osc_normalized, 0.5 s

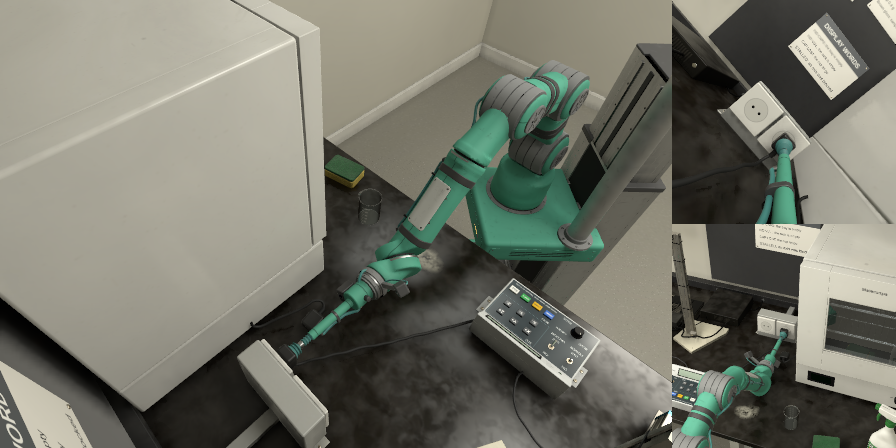R 661 577 73, 71 71 0, 36 -36 86, 0. Camera 563 886 853, 2 -63 -78, -100 -3 0

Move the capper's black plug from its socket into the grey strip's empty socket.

[0.066, 0.064, 0.001, 0.000, 0.000, 0.000, 1.00]
